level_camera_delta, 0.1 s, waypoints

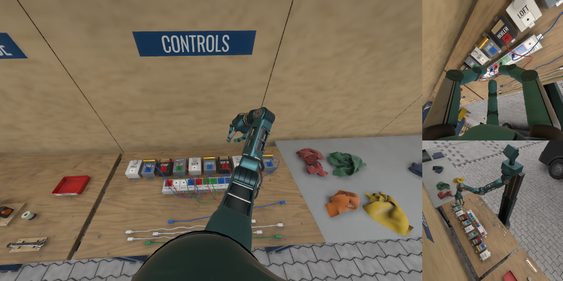R 113 540 544, -34 94 9, 27 18 -95, 27, tips 0 -21 153, 19 11 153, -19 11 153. Base. Camera 875, 0 72 70, 100 0 0

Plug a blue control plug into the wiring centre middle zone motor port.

R460500460514472488501t500499500i500500500m500500500 B500500500
